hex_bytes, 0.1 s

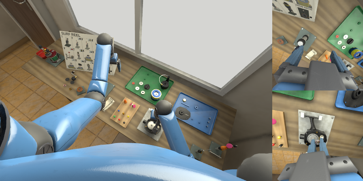R 128 787 221, 1 100 0, 98 -1 -21, 16. L -160 679 544, 0 100 0, 99 0 -13, 94. Base. Camera 896, 0 87 49, 100 0 0

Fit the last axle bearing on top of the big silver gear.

7D97B685D800800800FFF800800800800800800000800800800
